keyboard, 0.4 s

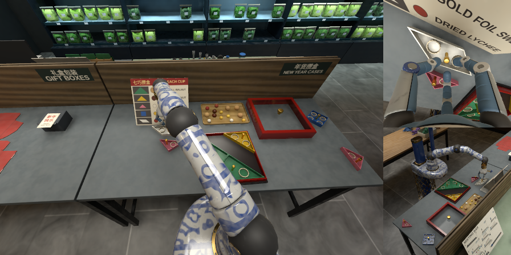R -139 676 614, 0 100 0, 100 0 -8, 28, tips 0 -22 147, 19 11 146, -18 11 146. Base. Camera 750, 0 76 65, 100 0 0

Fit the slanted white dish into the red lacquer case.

> a1 f25 s1
